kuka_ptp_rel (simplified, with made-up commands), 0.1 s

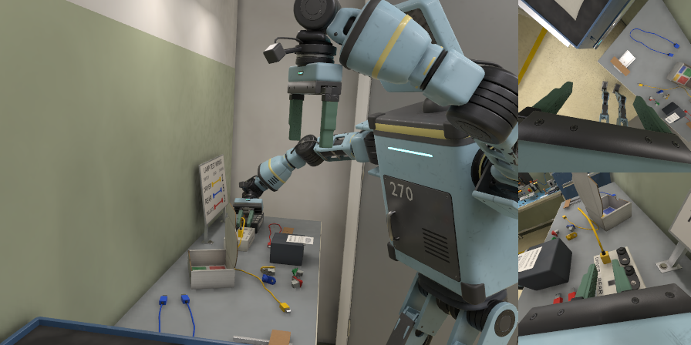R joints 83 77 -121 47 9 82 -128, 371 -596 85, 42 77 -47, 86 -51 -6, 28. L joints 131 29 -83 65 -77 116 -140, 538 234 486, 0 0 -100, 0 -100 0, 110. Torso joints 480. Base. Camera 876 907 542, -34 -93 -16, -94 34 5

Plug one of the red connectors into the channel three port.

R: PTP_REL {A1 2.92, A2 2.06, A3 0.21, A4 2.41, A5 -3.33, A6 -1.00, A7 8.80}
L: PTP_REL {A1 -0.01, A2 -0.10, A3 -0.02, A4 -0.13, A5 -0.03, A6 0.00, A7 -0.05}
